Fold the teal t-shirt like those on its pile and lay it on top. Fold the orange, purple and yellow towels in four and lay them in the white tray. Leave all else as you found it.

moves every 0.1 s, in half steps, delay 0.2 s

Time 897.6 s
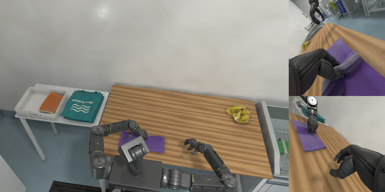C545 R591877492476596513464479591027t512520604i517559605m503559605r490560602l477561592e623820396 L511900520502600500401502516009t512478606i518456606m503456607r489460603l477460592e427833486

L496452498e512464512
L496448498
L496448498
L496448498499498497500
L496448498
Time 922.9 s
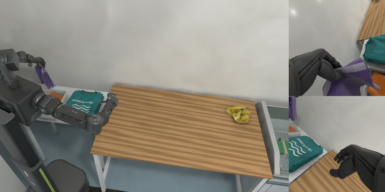C545 R444828558482596520497479598027t512520604i517559605m503559605r490560602l477561592e442770456 L300818643511599512431516429009t509479605i518458606m504456607r490461602l477460592e219763583

L448520520503468497500
L448520520503470499500
L448520522504470500500
L448520522504470500500
L448520522504468500500
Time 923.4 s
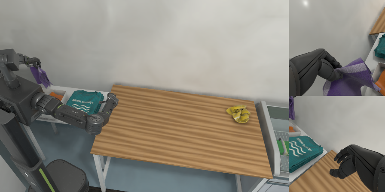C545 R444828558482596520497479598027t512520604i517559605m503559605r490560602l477561592e442770456 L289822649510598516448519416009t509479605i518458606m504456607r490461602l477460592e216764579

L448520520504468500500
L448520520505468498500
L448518522503470497500
L448518522503470497500
L448518522503470499500
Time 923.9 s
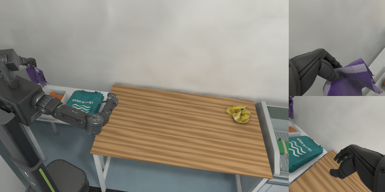C545 R444828558482596520497479598027t512520604i517559605m503559605r490560602l477561592e442770456 L278826654506598521468522408009t509479605i518458606m504456607r490461602l477460592e214764577

L460520522504474500500
L479520524
L496520526502492501500
L504520528
L507518529
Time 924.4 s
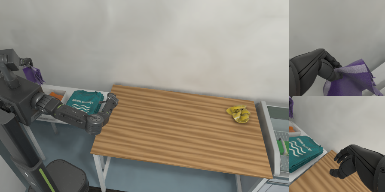C545 R444828558482596520497479598027t512520604i517559605m503559605r490560602l477561592e442770456 L268830660504597524486524404009t509479605i518458606m504456607r490461602l477460592e214765577

L507518529
L506518526e523500529
L506518526
L507516520
L506510511
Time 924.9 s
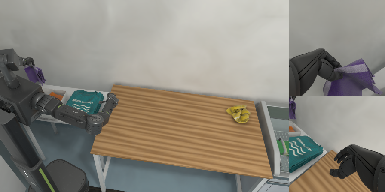C545 R444828558482596520497479598027t512520604i517559605m503559605r490560602l477561592e442770456 L269834666503597524487524404009t509479605i518458606m504456607r490461602l477460592e218766582

hold
hold
hold
hold
hold
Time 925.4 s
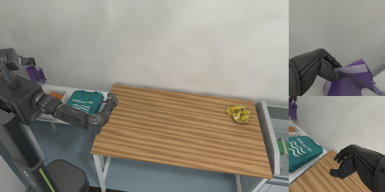C545 R444828558482596520497479598027t512520604i517559605m503559605r490560602l477561592e442770456 L269836670503597524487524404009t509479605i518458606m504456607r490461602l477460592e221766585

L504500495
L508500492
hold
hold
L505500493
